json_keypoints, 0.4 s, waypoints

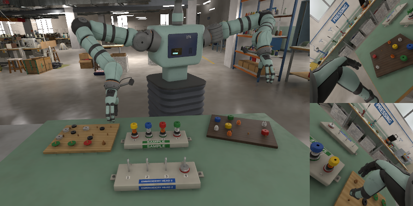R 351 -465 112, 1 0 -100, 89 -46 1, 44, tips 12 11 105, 20 67 106, 5 67 105. L 426 259 206, 0 0 -100, -94 34 0, 81, tips 13 10 103, 18 -89 104, 3 -90 105. Base. Camera 1086 -541 457, -87 31 -37, 35 94 -3
{"right": {"points": [350.1, -464.6, 232.4, 322.8, -450.6, 112.1, 379.5, -479.6, 112.7], "thumb": [12.3, 10.9, 104.5], "index": [19.5, 66.9, 105.7], "middle": [5.5, 67.4, 105.3]}, "left": {"points": [425.9, 259.2, 326.3, 378.8, 276.2, 206.2, 473.4, 242.0, 206.4], "thumb": [12.7, 10.3, 103.3], "index": [17.8, -89.0, 104.3], "middle": [3.4, -89.5, 105.3]}, "base": [0.0, 0.0, 0.000]}

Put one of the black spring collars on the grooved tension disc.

{"right": {"points": [264.3, -512.0, 178.0, 239.3, -492.4, 57.9, 289.3, -532.3, 58.0], "thumb": [12.4, 10.6, 104.5], "index": [19.5, 67.1, 105.7], "middle": [5.5, 67.5, 105.3]}, "left": {"points": [426.2, 259.4, 326.2, 379.1, 276.5, 206.1, 473.7, 242.3, 206.3]}}
